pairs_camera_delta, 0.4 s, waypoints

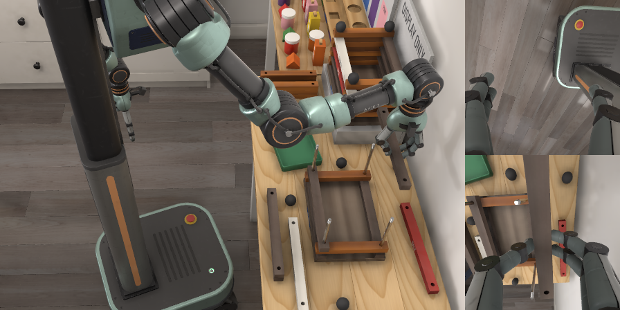R 403 -11 1354, -1 64 77, 100 -1 2, 18, tips 0 -17 144, 12 17 146, -12 18 146. L -361 -114 1867, -1 64 77, 36 72 -59, 126, tips 0 75 145, 12 -74 147, -12 -74 147. Base. Camera 2044, 1 -64 -77

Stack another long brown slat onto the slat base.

R: position x=-34 y=+70 z=-42 rotation rx=+0.6 ry=+1.5 rz=-0.5 grip=-15 thumb thumb_x=+0 thumb_y=+26 thumb_z=-13 index index_x=+0 index_y=-22 index_z=-9 middle middle_x=+0 middle_y=-24 middle_z=-10 | L: position x=+0 y=+0 z=+0 | base forward=+0 left=+0 turn_left=+0.0
